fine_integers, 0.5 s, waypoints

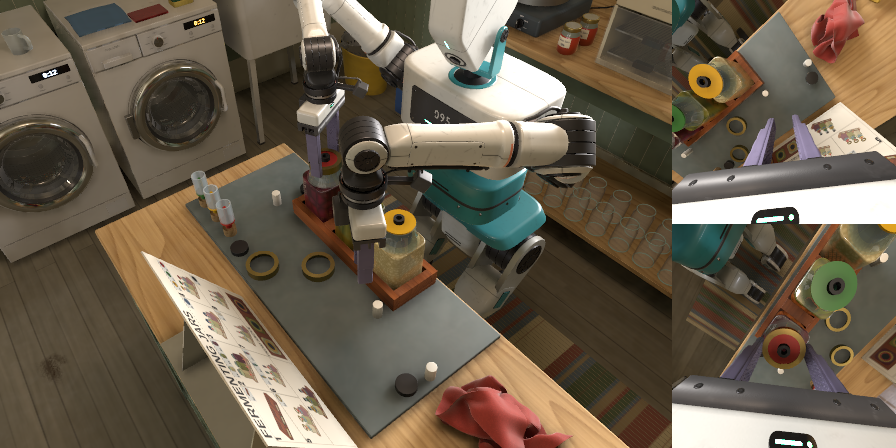R 375 -128 1072, 0 0 -100, 88 47 0, 74. L 530 201 1128, 0 0 -100, 50 87 0, 32. Base. Camera 887 640 1824, -40 -57 -72, -80 60 -3
37469,-12791,107172,-16188,-26901,32,7411,52993,20066,112790,-8133,-30314,-8,3178,0,0,0

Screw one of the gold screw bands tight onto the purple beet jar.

37476,-12785,107230,-23029,-21399,-90,6857,52980,20067,112799,-8134,-30319,-11,3177,4,-24,-7
